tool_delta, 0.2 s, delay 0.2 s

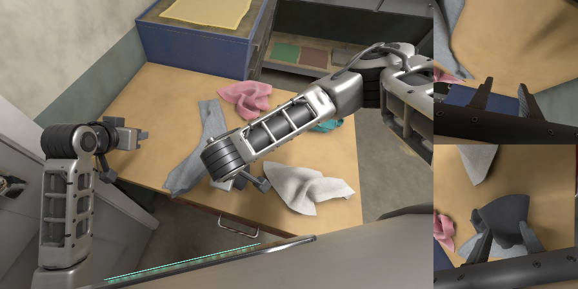R 38 480 233, 14 92 38, -30 40 -86, 50. L -227 433 313, 10 77 63, -99 0 16, 46. Base. Head -12 57. Camera 1339, 0 84 54, 100 0 0

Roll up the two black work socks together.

R498497525503496490500 L500500500 B500500500 E501500
